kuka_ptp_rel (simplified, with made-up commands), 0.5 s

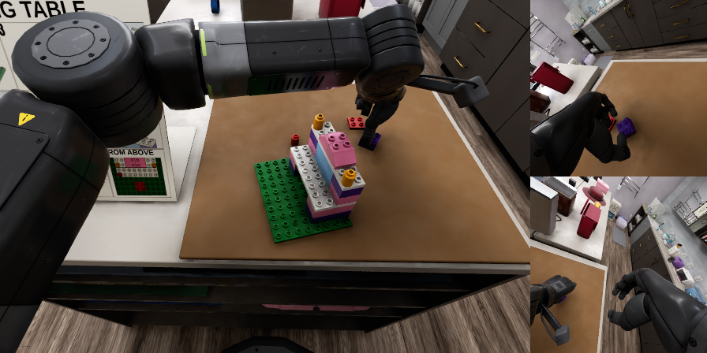R joints 157 50 -104 96 -85 99 -120, 479 -287 314, 0 0 -100, 94 -35 0, 27, tips 15 25 125, 24 67 125, 6 68 126, -10 40 66, -22 39 59. L joints 112 -6 -94 73 72 -64 54, 544 -193 42, 0 0 -100, -85 53 0, 21, tips 16 -22 107, 17 -72 108, 7 -44 74, -10 -41 66, -21 -39 59. Torso joints 166. Base. Head 2 42. Camera 170 0 386, 60 3 -80, 3 -100 -1

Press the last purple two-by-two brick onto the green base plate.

R: PTP_REL {A1 0.09, A2 0.01, A3 0.04, A4 -0.01, A5 0.03, A6 0.07, A7 -0.01}
R: GRIP(27.6)
L: PTP_REL {A1 -3.28, A2 0.22, A3 1.41, A4 0.53, A5 -3.79, A6 -0.88, A7 0.26}
L: GRIP(18.4)
L: SET_thumb({thumb_x -0.5, thumb_y -2.3, thumb_z -1.3})
L: SET_index({index_x 0.0, index_y 2.0, index_z -1.0})
L: SET_ring({ring_x 0.1, ring_y 1.0, ring_z -0.1})
